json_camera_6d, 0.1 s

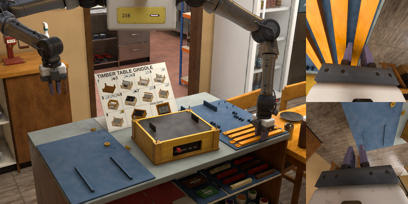R -386 -45 1453, 0 92 38, 91 -16 38, 15. L 515 162 1757, 0 92 39, 51 34 -79, 25. Base. Camera 846, 0 -92 -38
{"right": {"position": [-0.386, -0.045, 1.453], "rotation": [-0.416, -0.348, 0.840, 0.909, -0.160, 0.384], "gripper": 0.015}, "left": {"position": [0.515, 0.162, 1.757], "rotation": [0.861, -0.199, 0.468, 0.508, 0.337, -0.793], "gripper": 0.025}, "base": [0.000, 0.000, 0.000]}

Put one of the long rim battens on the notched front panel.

{"right": {"position": [-0.386, -0.045, 1.453], "rotation": [-0.416, -0.348, 0.840, 0.909, -0.160, 0.384], "gripper": 0.015}, "left": {"position": [0.515, 0.162, 1.757], "rotation": [0.861, -0.198, 0.468, 0.508, 0.336, -0.793], "gripper": 0.000}, "base": [0.000, 0.000, 0.000]}
